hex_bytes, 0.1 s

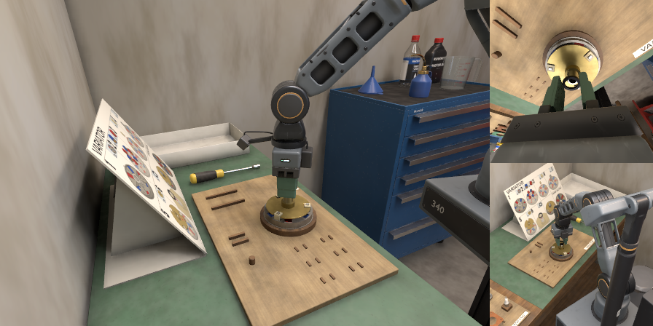R 77 307 523, -1 100 0, 25 0 97, 28. Camera 403, -2 42 91, 100 5 0

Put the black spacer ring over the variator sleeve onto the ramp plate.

7FE807805800800800BE9
